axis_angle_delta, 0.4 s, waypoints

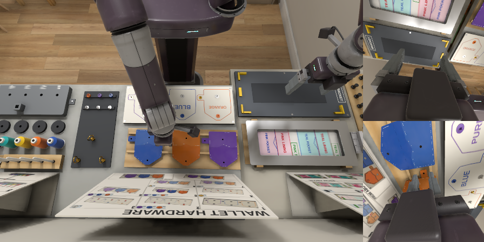R 500 -13 55, 0 0 -100, -100 1 0, 28. L 379 412 177, 0 0 -100, 0 -100 0, 94. Base. Camera 654 41 682, -32 -1 -95, -1 100 0

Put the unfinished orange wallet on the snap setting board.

right position: 0.0 0.1 -3.0; rotation: 0.36 -0.37 -0.85 0.3
left position: 0.0 0.0 0.0; rotation: 0.59 -0.80 0.01 0.1
base: 0.0 0.0 0.0
